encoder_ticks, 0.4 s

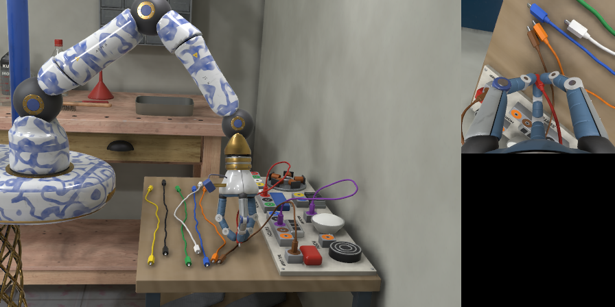R joints -14 45 -20 100 -8 31 -103, 568 -85 37, 11 -30 -95, -31 89 -32, 7, tips 0 -12 145, 11 6 145, -10 5 145. Torso joints 530. Base. Camera 665 -1264 562, -10 96 -27, 99 13 6
1894,2558,1824,3183,1963,2399,875,7,0,-12,145,11,6,145,-10,5,145,530,0,0,2048

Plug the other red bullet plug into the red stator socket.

1827,2468,1780,3250,1960,2369,962,0,0,4,135,-10,-6,130,12,-6,129,530,0,0,2048
